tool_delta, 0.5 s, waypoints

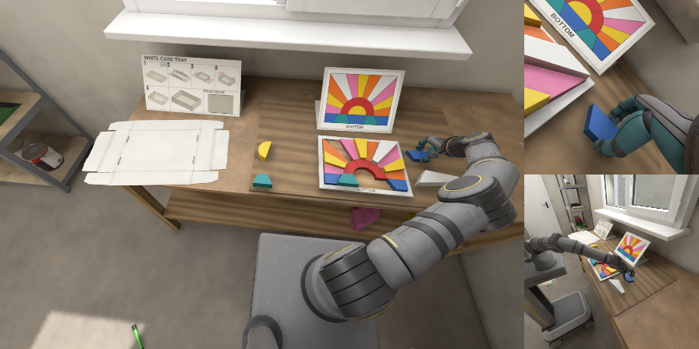R 596 662 479, 0 100 0, 10 0 99, 35, tips 13 15 105, 17 62 106, 4 63 105. Base. Camera 691, 0 86 51, 100 0 0

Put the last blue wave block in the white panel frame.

R542472443500500500485t501512498i500492498m500496499 B500499500
